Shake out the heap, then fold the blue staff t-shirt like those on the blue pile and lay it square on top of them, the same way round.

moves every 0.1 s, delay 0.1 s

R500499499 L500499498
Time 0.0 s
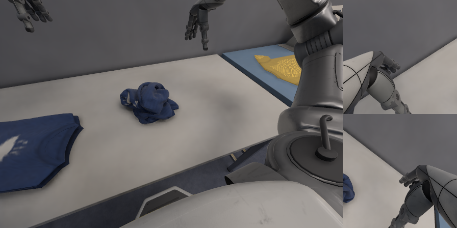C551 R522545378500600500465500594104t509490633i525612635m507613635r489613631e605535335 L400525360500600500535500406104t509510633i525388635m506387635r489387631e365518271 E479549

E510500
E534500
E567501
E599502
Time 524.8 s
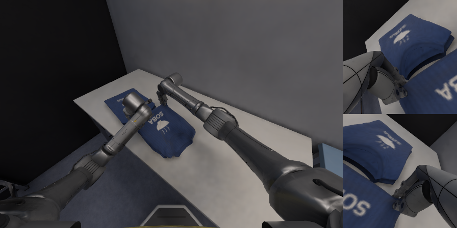C547 R483643411505600494431508572000t516537634i526552635m504555637r489552631e545596323 L442644372505600494569492428002t516466634i524448635m508446637r489449631e412631291 E500546

Rt503530488 Lt503469488 B537552500
Rt503530488 Lt503469488 B536552500
Rt503530488m501487494 Lt503469488 B534549500
Rt503530488 Lt503469488 B531544500
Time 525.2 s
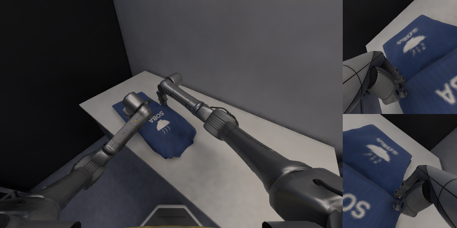C548 R484644410506600494431509572000t516537634i526552635m504555637r489552631e547596322 L443644371506600494569491428002t516466634i524448635m508446637r489448631e413631290 E500546

Rt503530488 Lt503469488 B525536500
Rt504530487 Lt503469488 B518526500
Rt504530487 Lt503469488 B511515500
Rt504530487 Lt503469488
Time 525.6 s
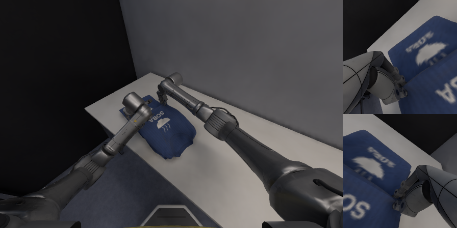C548 R485644410506600493432509572000t516537634i526552635m506555637r489552631e548596322 L444644371506600494568491428002t516466634i524448635m508446637r489448631e413631290 E500546

Rt504530487 Lt503469488
Rt504530487 Lt503469488
Rt504530487 Lt503469488
Rt504530487 Lt503469488
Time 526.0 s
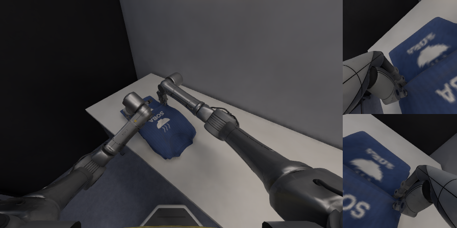C548 R484643410506600494431508572000t516537634i526552635m506555637r489552631e547596323 L443643371506600494569492428002t516466634i524448635m508446637r489448631e413631290 E500546

Rt504530487 Lt503469488
Rt504530487 Lt503469488
Rt504530487 Lt503469488
Rt504530487 Lt503469488
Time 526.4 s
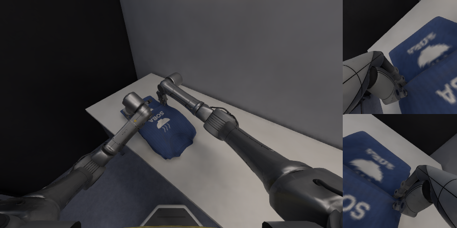C548 R484644410506600494431509572000t516537634i526552635m506555637r489552631e547596322 L443644371506600494569491428002t516466634i524448635m508446637r489448631e413631290 E500546

Rt504530487 Lt503469488
Rt504530487 Lt503469488
Rt504530487 Lt503469488 B505505500
Rt504530487 Lt503469488 B514515500
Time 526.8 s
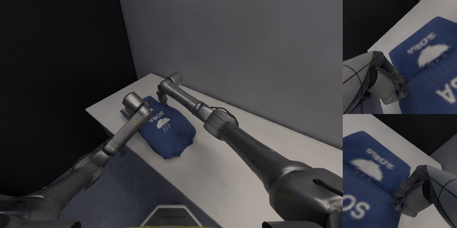C548 R484644410506600494431509572000t516537634i526552635m506555637r489552631e547596322 L443644371506600494569492428002t516466634i524448635m508446637r489448631e413631290 E500546

Rt504530487 Lt503469488 B525526499
Rt504530487 Lt503469488 B533534499
Rt504530487 Lt503469488 B539540500
Rt504530487 Lt504469488 B541543500
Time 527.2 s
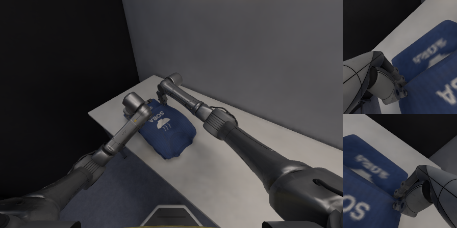C548 R484644411506600494431509572000t516537634i526552635m506555637r489552631e548595321 L443644372506600494569492428002t516466634i524448635m508446637r489448631e415631289 E500546

Rt504530487 Lt503469488 B539541499
Rt504530487 Lt503469488 B534536499
Rt504530487 Lt503469488 B527528500
Rt504530487 Lt503469488 B517518500
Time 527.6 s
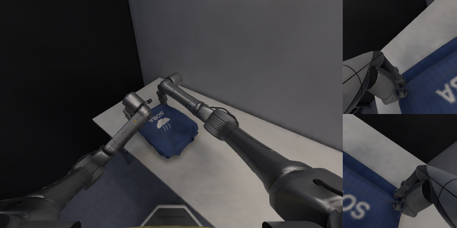C548 R485644410506600494431509572000t516537634i526552635m506555637r489552631e550596320 L443644371506600494569491428002t516466634i524448635m508446637r489448631e415631288 E500546

Rt504530487 Lt503469488
Rt504530487 Lt503469488
Rt504530487 Lt503469488
Rt504530487 Lt503469488
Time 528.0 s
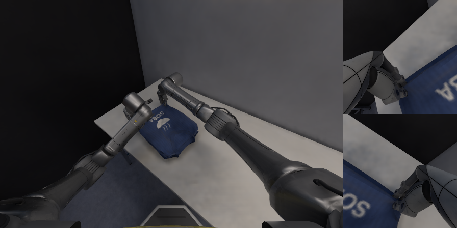C548 R485643410506600494432508572000t516537634i526552635m506555637r489552631e548596322 L443643371506600494569492428002t516466634i524448635m508446637r489448631e413631290 E500546

Rt504530487 Lt503469488
Rt504530487 Lt503469488
Rt504530487 Lt503469488
Rt504530487 Lt503469488
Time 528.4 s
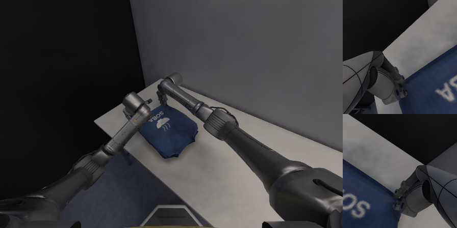C548 R484644410506600493431509572000t516537634i526552635m506555637r489552631e547596322 L443644371506600494569491428002t516466634i524448635m508446637r489448631e413631290 E500546

Rt504530487 Lt503469488
Rt504530487 Lt503469488
Rt504530487 Lt503469488
Rt504530487 Lt503469488
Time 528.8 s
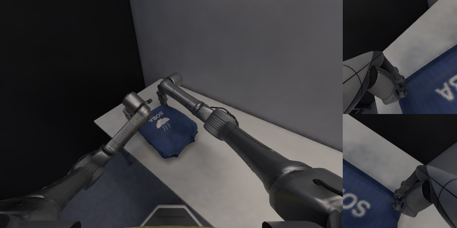C548 R484644410506600494431509572000t516537634i526552635m506555637r489552631e547596322 L443644371506600494569492428002t516466634i524448635m508446637r489448631e413631290 E500546

Rt504530487 Lt503469488
R500501500t504530487 L499501500t503469488
R498504501t504530487 L498503502t503469488
R497505502t504530487 L497505503t503469488
R498505502t504530487 L496505502t503469488
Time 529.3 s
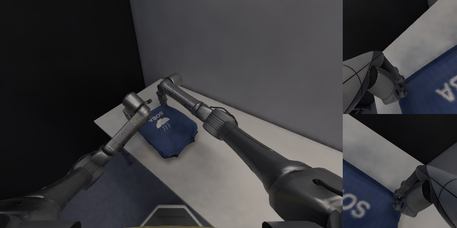C548 R484644411506600494431509572000t516537634i526552635m506555637r489552631e546595323 L442644371506600494569492428002t516466634i524448635m508446637r489448631e413631290 E500546

R498504502t504530487 L496505502t503469488
R497504502t504530487 L497504502t503469488
R497504502t504530487 L497504502t503469488
R498504501t504530487 L497504502t503469488
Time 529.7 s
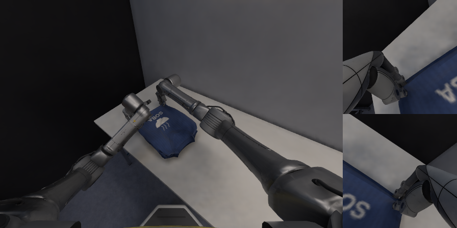C548 R482647412506600493431509572000t516537634i526552635m506555637r489552631e542594323 L441647373506600494569491428002t516466634i524448635m508446637r489448631e412631289 E500546

R497505501t504530487 L497505502500500500500t504469488
R498505501t504530487 L497505502t503469488
R499503501t504530488 Lt503469488
Rt504530488 Lt503469488
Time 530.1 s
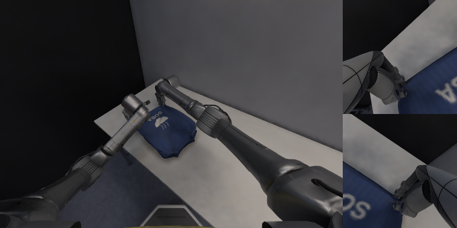C548 R481649414506600493431509572001t516537634i526552635m506555637r489552631e538592323 L439649375506600494568491428003t516466634i524448635m508446637r489448632e411631289 E500546

Rt504530488 Lt503469488
Rt504530488 Lt503470488
Rt504531488 Lt503470488
Rt504531488 L500501500t503469488
Rt503526490i495489495m500492495r500503501 Lt503474491i497511495m498507495r500497500
R500501499t500508496i500508501m501507498r500509501 Lt500491496i500494500m499493498r500488501
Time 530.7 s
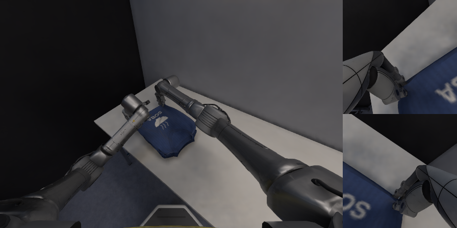C547 R480649414506600494431509572001t516537634i526552635m506555637r489552631e537591324 L439649375506600494568491428003t516466634i524448635m508446637r489448632e411631290 E500546

Rt498489499i500522501m501517499r500521501 L500500500t498509500i501479502m499480499r500477502
R500500499t497483500i501525500m500519499r500523500 Lt498515500i501476501m499479499r500475501
Rt497479501i499522499m500517498 L500498500t497518501i500479499m499484499r500485499
R500498498t497483500i499511499m500512499r500510499 Lt498515500i500487498m500489499r500491498
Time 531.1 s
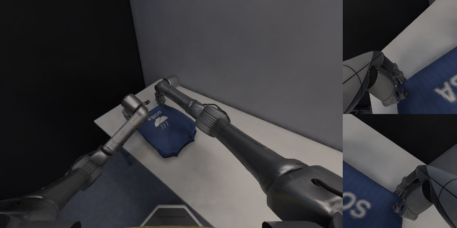C548 R480649414506600493431509572023t515531633i525571636m507570636r488570632e537591323 L439649375506600494569491428024t515470634i525431637m507429636r489427633e411631289 E500546

Rt498488500m500506500r500506499 L501497499t498511500i500495499m500495500
R501497498 Lt499507499
Rt500497500i500499500r500502500 L500498500t500503499
R500498499500501500500t500500501 L500498501
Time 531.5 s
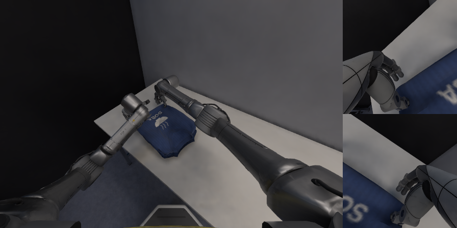C548 R480649414506600494431509572051t513514634i524581635m506581635r488581631e537591323 L439649375506600494569491428050t513485634i525419635m507419635r489419631e411630289 E500546

R500498499t500502500 L499498501t500497500
R499497499t500503500 L499498501t501495501
R499497499t501504500 L499498500t501494501
R499497500t501505500 L500498500
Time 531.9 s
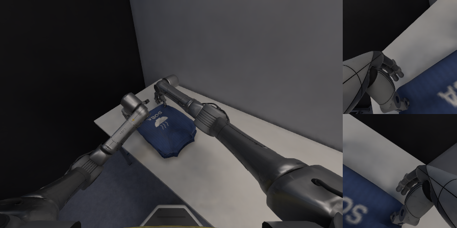C548 R480649415506600493432509573049t513515634i524581635m506581635r488582631e536590323 L438648376506600494568491428049t513484633i525419635m506419635r489418631e411630290 E500546

L499498501
R500498499 L499498501
R500494499502500501500 L500493500501500501500
R501486499503500503500 L501487500503500503500
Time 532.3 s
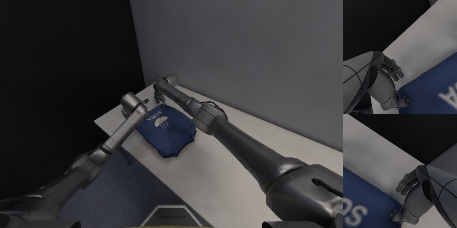C548 R479648415506600493432509573045t513519634i524580635m506581635r488582631e534588324 L438648376506600494569491428045t514480634i525419635m506419635r489418631e411630290 E500546

R502482498504500504500 L501482499504500504500
R502481497504500504500 L501481499504500504500
R502481497504500504500 L501481499504500504500
R501481498504500505500 L500482499504500505500
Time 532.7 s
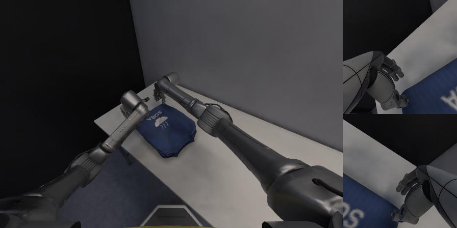C548 R479642416502600499432502573044t514520634i524580635m506581635r488582631e541592323 L437642377502600499569498427044t514480634i525419635m506419635r489418631e410628292 E500546

R501482499504500505500 L500481499504500505500e495493507
R501482499505499504500 L501481500504500504500
R501486498504500503500 L501486500503500503500
R501493498501500502500 L501493499
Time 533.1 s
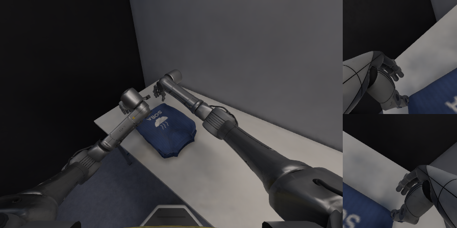C548 R478634416495600505432493573044t514520634i524580635m506581635r488582631e547595323 L437634377495600505569507428044t514480634i525419635m506419635r489418631e409626294 E500546

hold
hold
R502499497i500501500m500501500r500501500 L501499498501501500500t500501500i500499500m500499500r500499500
R511494491500501500500t499496500i500505500m500504500r500504500 L500495494502504501500t499504500i500496500m500495500r500496500
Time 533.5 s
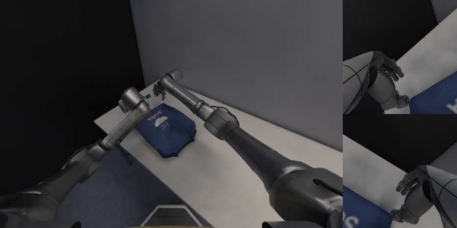C548 R478633416494600506432491573044t514520634i524580635m506581635r488582631e547595323 L437633377494600506568508428044t514480634i525419635m506419635r489418631e409626295 E500546

R521489485t499493500i500508500m500508500r500508500 L499491489502508502500t499507500i500492500m500492500r500492500
R527487482501502500500t498490500i500510500m500510500r500510500 L499489487503509502500t498510500i500490500m500490500r500490500
R527486482t498489500i500511500m500511500r500511500 L499489487503509501500t498511500i500489500m500489500r500489500
R527487483500502500500t498489500i500511500m500511500r500511500 L498490487503509501500t498511500i500489500m500489500r500489500
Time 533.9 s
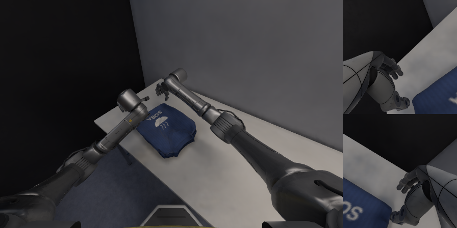C548 R484630412494600507433491573055t513516634i524586635m506587636r488587631e556600320 L436631375493599509562511423055t513484634i525414635m507413636r488413631e405626291 E500546

R526487483t499491500i500508500m500508500r500508500 L498490488503510502500t499508500i500492500m500492500r500492500
R526488482499502501500m500505500 L497490488502510502500t499505500
R527487482 L498490487502509502500
R527487482500502500500 L498489487503509502500
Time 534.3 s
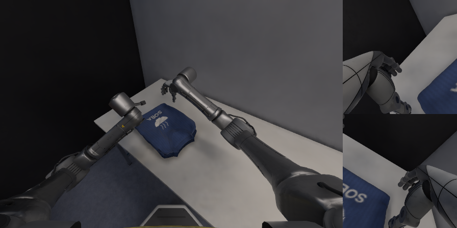C548 R494625405494599508435490575079t511503634i525599635m507599636r488600631e568605317 L435627370492599515551517415079t511496634i525401635m507401636r488401631e398626287 E500546

R527487482 L498489487503509501500e482496489
R528490482499502500500 L496491488503509501500
R530493481499502500500 L496492488502509501500
R531495480499502500500e528504488 L497493488502509500500
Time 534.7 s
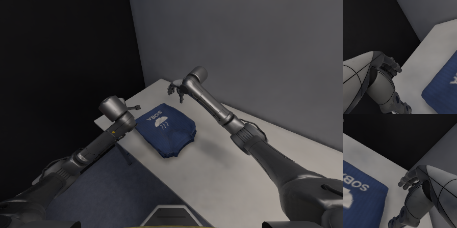C548 R505620398493599509437489577082t511502634i525599635m507600636r488600631e578608313 L434622365492598520539521410082t511498634i525401635m507400636r488400631e390625282 E500546

R532495480499502500500 L497492488502509500500
R532495480499503500500 L497493487502508500500
R532494481 L496492487503508501500
R531494481499502499500 L496493488503509501500
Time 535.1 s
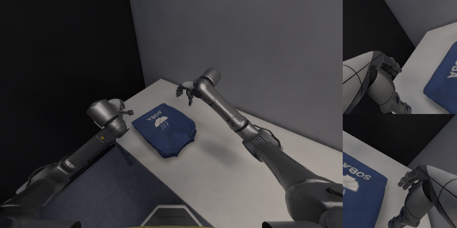C548 R517618390493599509440489579082t511502634i525599635m507600636r488600631e589611306 L432620361494597524526524407082t511498634i525401635m507400636r488400631e384624276 E500546

R531494480499502500500 L497492488502509500500
R531495480499503500500 L496493488502508500500
R532495481500503500500 L497493488502508500500
R532495480 L496492488502509501500
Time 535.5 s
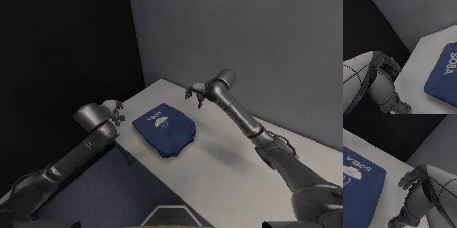C548 R532615381494599509443489581082t511502634i525599635m507600636r488600631e600612299 L430617356497596528513528405082t511498634i525401635m507400636r488400631e377622270 E500546

R529495481499502500500 L496493488502508501500
R518496488 L498495492502505500500
R507498496
hold
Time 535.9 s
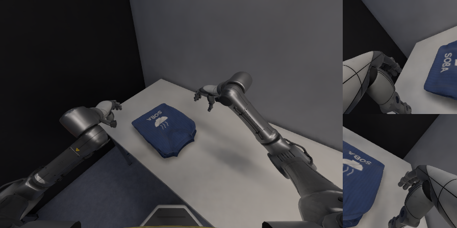C547 R542614375494599509445489583082t511502634i525599635m507600636r488600631e608613292 L429614352499595531503531405082t511498634i525401635m507400636r488400631e372620264 E500546

hold
hold
hold
L500498498
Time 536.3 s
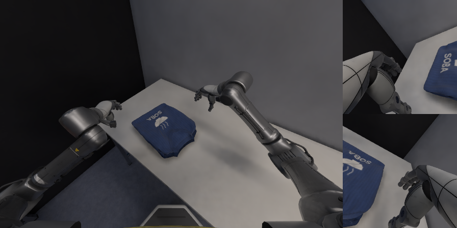C548 R543614374494599509445489583082t511502634i525599635m507600636r488600631e608613292 L429614352500595531502531405082t511498634i525401635m507400636r488400631e372620263 E500546

L501499498
L501499498
hold
hold
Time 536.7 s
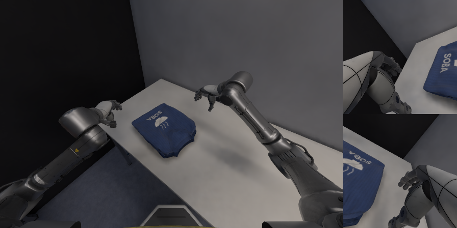C548 R543614375494599509445489583082t511502634i525599635m507600636r488600631e608612292 L429614352500595531502531405082t511498634i525401635m507400636r488400631e372620263 E500546

L500499499
hold
hold
hold
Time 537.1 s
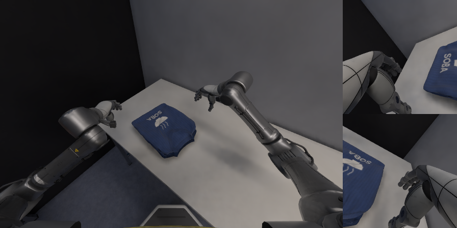C548 R543614375494599509445489583082t511502634i525599635m507600636r488600631e608612293 L429614352500595531502531405082t511498634i525401635m507400636r488400631e372620263 E500546

hold
hold
hold
hold
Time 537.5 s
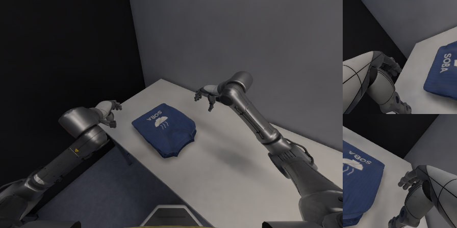C548 R543614375494599509445489583082t511502634i525599635m507600636r488600631e608612292 L429614352500595531502531405082t511498634i525401635m507400636r488400631e372620263 E500546

done
